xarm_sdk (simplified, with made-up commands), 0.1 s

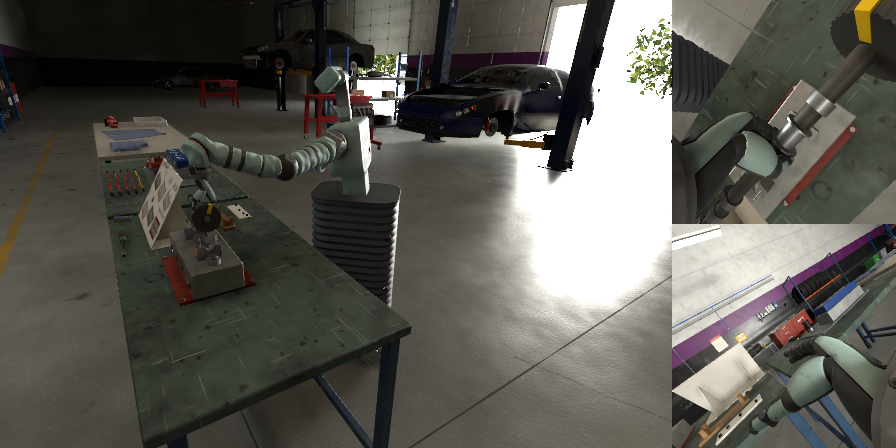R 403 -273 149, 21 98 -6, 98 -20 9, 81, tips 13 -10 103, 18 89 104, 3 90 105. L 379 742 245, 48 38 -79, 61 50 62, 0, tips 11 -38 100, 17 -41 103, 2 -42 103. Base. Camera -255 1703 666, 18 -91 -38, -98 -20 2
right.set_servo_cartesian([402.8, -273.2, 149.4, 121.5, -83.8, 136.7])
right.set_gripper_position(850)
right.move_thumb(12.6, -10.3, 103.3)
right.move_index(17.8, 89.0, 104.3)
right.move_middle(3.4, 89.6, 105.3)
left.set_servo_cartesian([379.0, 741.9, 245.1, 142.0, 0.4, 128.8])
left.set_gripper_position(0)
left.move_thumb(10.9, -38.3, 100.3)
left.move_index(17.4, -41.2, 103.0)
left.move_middle(1.8, -42.1, 102.6)
base.move(0.0, 0.0, 0.0)

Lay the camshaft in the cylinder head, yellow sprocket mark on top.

right.set_servo_cartesian([402.3, -274.1, 149.4, 120.0, -83.9, 138.2])
left.set_servo_cartesian([375.5, 737.7, 245.6, 144.6, 1.5, 130.8])
left.move_thumb(19.0, -62.4, 86.3)
left.move_index(15.8, -18.7, 88.4)
left.move_middle(4.7, -34.1, 97.1)
base.move(0.0, 0.2, 0.0)
